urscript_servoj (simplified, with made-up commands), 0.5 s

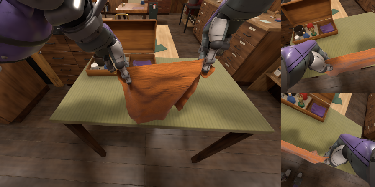R joints 154 49 -94 114 107 -95 74, 419 -142 290, -41 9 -91, 90 -13 -42, 0, tips 13 39 125, 24 47 125, 6 50 126, -10 43 55. L joints 114 39 -53 129 83 -105 103, 408 49 252, -23 -38 -90, -94 -16 31, 0, tips 16 -39 125, 24 -49 125, 6 -48 126, -10 -43 55. Torso joints 363. Base. Head 3 48. Camera 184 4 441, 67 3 -74, 5 -100 0
right: servoj([2.6890, 0.8591, -1.6426, 1.9971, 1.8637, -1.6575, 1.2992])
right: rq_move(255)
right: set_thumb([0.013, 0.039, 0.125])
right: set_index([0.024, 0.047, 0.125])
right: set_middle([0.006, 0.050, 0.126])
right: set_ring([-0.010, 0.043, 0.055])
left: servoj([1.9871, 0.6814, -0.9272, 2.2538, 1.4544, -1.8335, 1.7911])
left: rq_move(255)
left: set_thumb([0.016, -0.039, 0.125])
left: set_index([0.024, -0.049, 0.125])
left: set_middle([0.006, -0.048, 0.126])
left: set_ring([-0.010, -0.043, 0.055])
set_torso([0.363])
set_base([0.000, 0.000, 0.0000])
set_head([0.0466, 0.8370])

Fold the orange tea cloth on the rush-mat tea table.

right: servoj([2.6273, 0.9869, -1.5699, 2.1102, 1.9171, -1.5904, 1.2075])
right: set_thumb([0.016, 0.057, 0.118])
right: set_index([0.021, 0.041, 0.122])
right: set_middle([0.006, 0.042, 0.122])
right: set_ring([-0.010, 0.043, 0.056])
left: servoj([2.2039, 0.6586, -1.0657, 2.1533, 1.7276, -1.8453, 1.6954])
left: set_thumb([0.016, -0.056, 0.119])
left: set_index([0.022, -0.041, 0.122])
left: set_middle([0.005, -0.040, 0.122])
left: set_ring([-0.011, -0.042, 0.056])
set_base([0.000, 0.000, -0.0001])
